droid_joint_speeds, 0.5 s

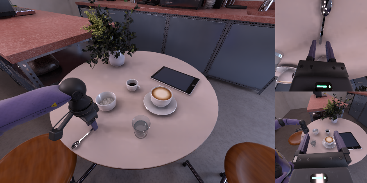R joints 22 56 68 125 -63 88 -4, 263 -277 357, 77 63 -7, 63 -77 5, 68. L joints 90 36 -89 95 -98 86 -167, 407 107 26, 0 0 -100, 71 70 0, 26. Torso joints 229. Camera 153 -18 405, 72 -14 -68, -20 -98 0

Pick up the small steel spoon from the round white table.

[0.00, 0.00, -0.01, 0.00, 0.00, 0.00, 0.00, 0.00, -0.07, -0.03, -0.03, -0.05, -0.06, -0.08, -0.01, 0.66, 0.000]
